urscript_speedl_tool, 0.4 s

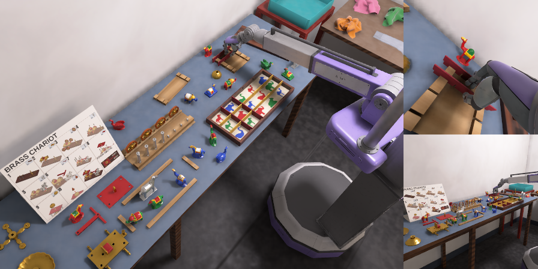R 228 1363 1526, 1 100 0, -77 1 64, 17, tips 15 32 121, 24 63 123, 7 64 123, -9 31 78, -18 32 70. Base. Camera 1405, 4 82 57, 100 -5 0

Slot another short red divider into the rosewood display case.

speedl(in_tool([-0.003, -0.001, 0.011, 0.00, 0.00, 0.00]), a=5)
rq_move(237)
set_thumb([0.000, 0.010, 0.002])
set_index([-0.001, -0.012, -0.002])
set_middle([-0.002, -0.017, 0.001])
set_ring([0.000, 0.000, 0.000])
set_little([0.000, 0.000, 0.000])
set_base([0.000, 0.000, 0.000])
